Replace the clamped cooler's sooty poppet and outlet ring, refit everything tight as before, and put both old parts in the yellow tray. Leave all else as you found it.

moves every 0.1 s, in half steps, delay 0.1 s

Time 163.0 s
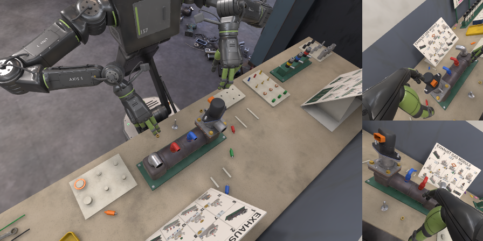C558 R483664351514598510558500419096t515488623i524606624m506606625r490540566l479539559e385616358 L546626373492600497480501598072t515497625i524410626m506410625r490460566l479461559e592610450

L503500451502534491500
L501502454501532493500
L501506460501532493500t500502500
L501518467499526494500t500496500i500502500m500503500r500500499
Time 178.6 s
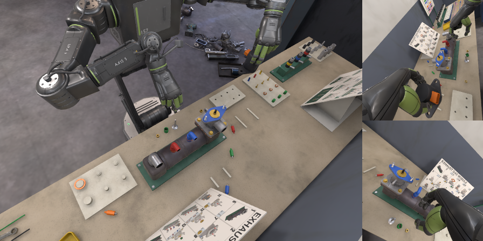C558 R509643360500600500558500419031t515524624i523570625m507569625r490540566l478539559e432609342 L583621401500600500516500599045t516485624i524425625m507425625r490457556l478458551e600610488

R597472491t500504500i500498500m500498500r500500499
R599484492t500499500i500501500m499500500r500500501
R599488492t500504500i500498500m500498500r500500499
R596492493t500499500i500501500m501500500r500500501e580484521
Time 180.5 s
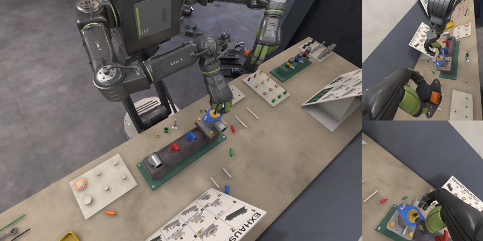C558 R547644356500600500558500419026t515526624i524567625m506568625r490540567l479539559e462608348 L583621401500600500516500599045t516485624i524425625m507425625r490457556l478458551e600610488

R499516502t500504499i500498499m500498499r500500497l500500498
R496522502t500501500i500499500m500499500r500500499l500499500
R496522502t500503500i500498500m500498500r500500498l500500499
R497520500r500501498l500501498
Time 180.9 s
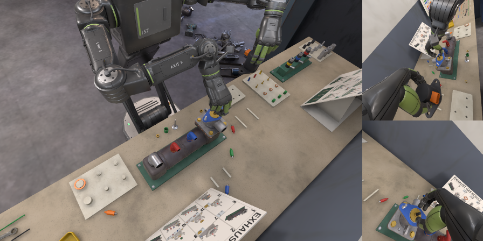C558 R548648357500600500558500419022t515529624i524566625m506566625r490540565l479539558e462610349 L583621401500600500516500599045t516485624i524425625m507425625r490457556l478458551e600610488

R497516500t500498500i500501500m500501500r500500501l500500501
R497508500t500498500i500501500m500500501l500500502
Rr500500502l500500502
Rm500499500r500500501
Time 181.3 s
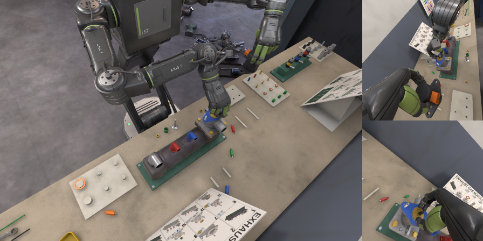C558 R548651357500600500558500419023t515528624i524566625m506566626r490540566l478539559e462612349 L583621401500600500516500599045t516485624i524425625m507425625r490457556l478458551e600610488

Rt500504500i500496500m500494499
hold
Ri500496500m500495500
Rt500503500i500496500m500496500
Ri500496500m500495500
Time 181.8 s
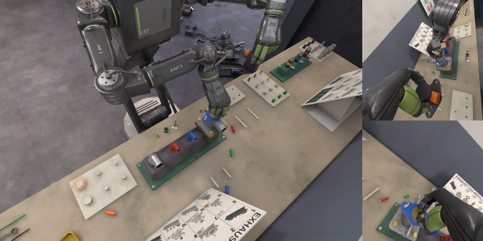C558 R548651357500600500558500419015t515532624i524562625m506560625r490540566l478540559e462612349 L583621401500600500516500599045t516485624i524425625m507425625r490457556l478458551e600610488

Rt500503500i500496500m500495500
Rt500503500i500496500m500495500
Rt500503500i500496500m500499500
Rt500503500i500495500m500501500
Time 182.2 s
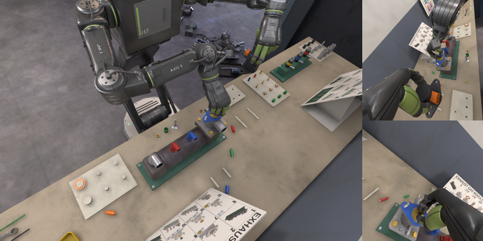C558 R548651357500600500558500419005t515535624i524557625m506554626r490540566l478540559e462612349 L583621401500600500516500599045t516485624i524425625m507425625r490457556l478458551e600610488

Rt500503500i500495500
Rt500504500i500496500
hold
Rt500502499m500497499
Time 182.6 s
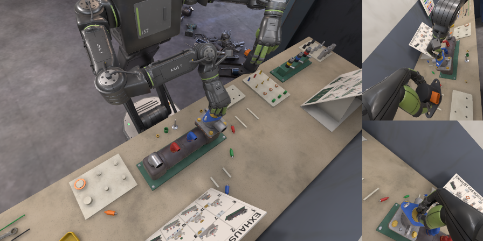C558 R548651357500600500558500419001t515538624i524551626m506556626r490540566l478540559e462612349 L583621401500600500516500599045t516485624i524425625m507425625r490457556l478458551e600610488

Rt500503499i499499499m500496498r500500497l501500498
Rt500504499i499498499m500495498
Rm500496499r500500497l501500497
Rr500500497
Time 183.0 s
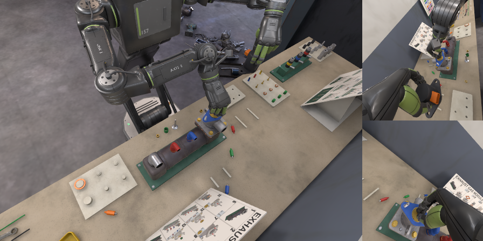C558 R548651357500600500558500419000t515539624i523551625m506555625r490540564l479540557e462612349 L583621401500600500516500599045t516485624i524425625m507425625r490457556l478458551e600610488

Rl500500498
Rr500501498l500501498
hold
hold
R497488500
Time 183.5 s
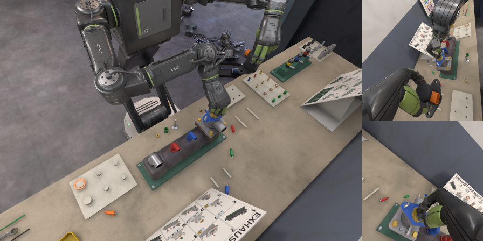C558 R548651357500600500558500419000t515539624i523550625m506555626r490541561l479540555e462612349 L583621401500600500516500599045t516485624i524425625m507425625r490457556l478458551e600610488

R497478500
R496470502
R496470502
R496470502
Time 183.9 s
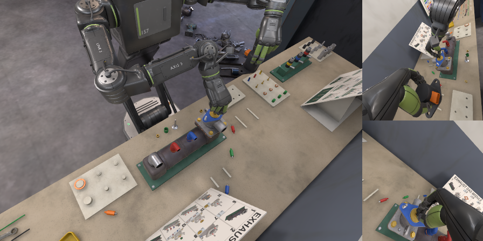C558 R548647356500600500558500419000t515539624i523550625m506555626r490541561l479541554e462610349 L583621401500600500516500599045t516485624i524425625m507425625r490457556l478458551e600610488

R497470500
R497470500
R496470502
R496466502e504476501
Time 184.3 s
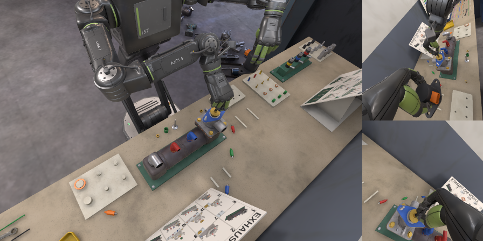C558 R548641356500600500558500419000t515539624i523550625m506555626r490541561l479541554e463607349 L583621401500600500516500599045t516485624i524425625m507425625r490457556l478458551e600610488

R497462500
R497464500
R497468500
R497478500
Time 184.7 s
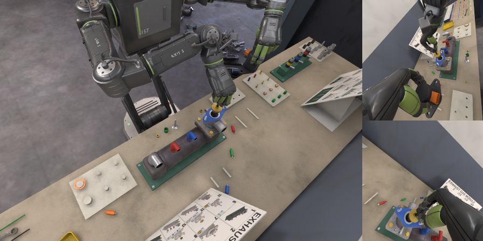C558 R548634357500600500558500419000t515539624i523550625m507555626r490541561l479541554e464602349 L583621401500600500516500599045t516485624i524425625m507425625r490457556l478458551e600610488

hold
hold
hold
hold
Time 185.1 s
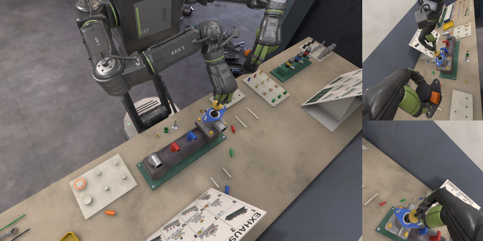C558 R548632357500600500558500419000t515539624i523550625m507555626r490541561l479541554e464601349 L583621401500600500516500599045t516485624i524425625m507425625r490457556l478458551e600610488

Rt500505498i500499500m499496498r500501499
R494496501
hold
R494496501
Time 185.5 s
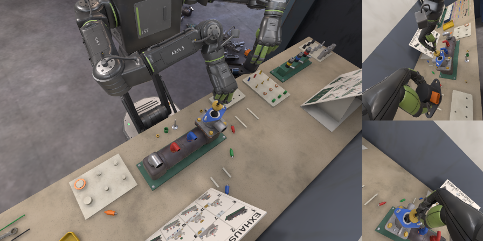C558 R548632357500600500558500419000t516539624i524551625m506555626r490542560l479541554e464601349 L583621401500600500516500599045t516485624i524425625m507425625r490457556l478458551e600610488

hold
hold
R495482503
R488470508
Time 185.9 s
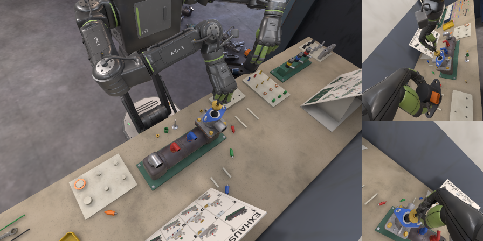C558 R547632357500600500558500419000t516539624i524550625m506555626r490542560l479541554e464601349 L583621401500600500516500599045t516485624i524425625m507425625r490457556l478458551e600610488

R473468527
R455476546e490482497
R440488565e475466493
R431502573i499498499e473448496
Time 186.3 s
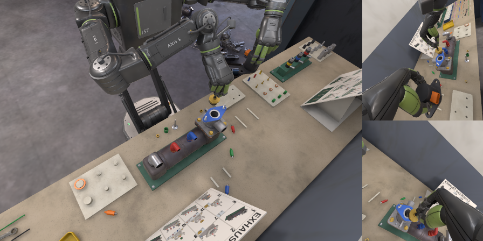C558 R543627362500600500558500419000t516540624i524550625m506554626r490542560l479541554e462598348 L583621401500600500516500599045t516485624i524425625m507425625r490457556l478458551e600610488

R431528573e476452498
R440550565500500500500e488482498
R458576543497500500500e501524496
R476592524496500499500e510546498
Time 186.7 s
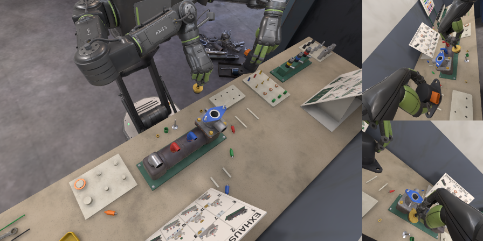C558 R529633378501600499558499419000t516540624i523550625m506554626r490542560l479541554e457590348 L583621401500600500516500599045t516485624i524425625m507425625r490457556l478458551e600610488

R488602511497500497500e507560495
R495604503497500497500e508560499
R496602502495500496500
R496602502495500496500
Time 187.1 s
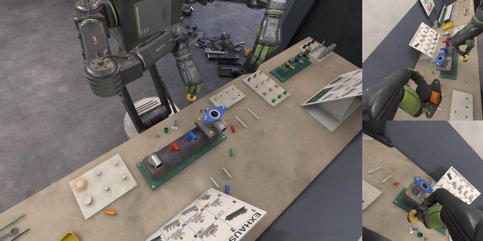C558 R526658381502600496558496419000t516540624i523550625m506554626r490542560l479541554e459605347 L583621401500600500516500599045t516485624i524425625m507425625r490457556l478458551e600610488

R496594502495500496500
R497584500e505546507
R497570500
R497554500
